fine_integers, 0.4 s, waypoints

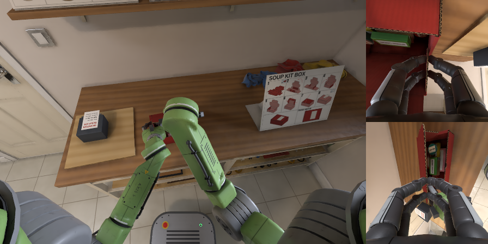R 464 42 248, 57 14 -81, -79 -18 -58, 0, tips 18 -6 147, 18 6 146, -18 6 147, -18 -6 147. L 511 141 124, 79 21 -57, -29 95 -5, 0, tips 19 8 146, 18 -6 146, -18 -7 146, -18 7 146. Base. Head 0 55. Camera 103 1 746, 57 0 -82, 0 -100 0
46411,4178,24779,-20360,16157,-5103,0,1826,-607,14655,1842,647,14650,-1842,595,14673,-1842,-620,14677,51079,14111,12355,-3531,21541,1118,0,1855,767,14598,1842,-609,14583,-1842,-698,14598,-1842,677,14621,0,0,0,1,9608

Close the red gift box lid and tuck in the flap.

47427,4959,23027,-20493,15994,-5153,0,1826,-316,14514,1842,187,14440,-1842,42,14437,-1842,-63,14389,51108,14077,12333,-3533,21513,1114,0,1861,-314,14072,1842,703,13971,-1842,789,13880,-1842,-941,13793,-4,3,3,-5,9605
